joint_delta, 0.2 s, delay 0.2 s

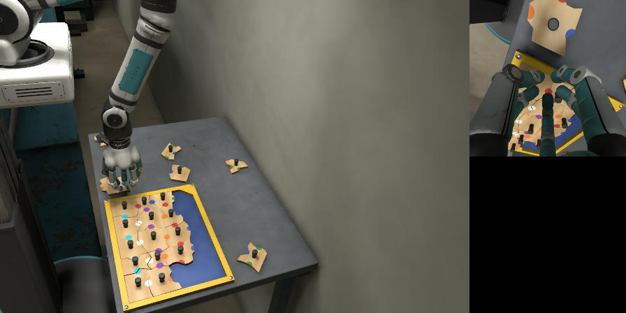R joints 11 64 140 1 -25 12, 259 -39 916, 0 -1 -100, 92 -40 0, 26, tips 0 -21 146, 20 -6 146, 12 18 147, -12 17 146, -21 -7 146. Torso joints 966. Base. Camera 219 -977 1751, 31 73 -62, 94 -32 9

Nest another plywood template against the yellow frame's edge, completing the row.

R304533526490441709501t500500500i500500500m499499500r500501500l500500500 B500500500
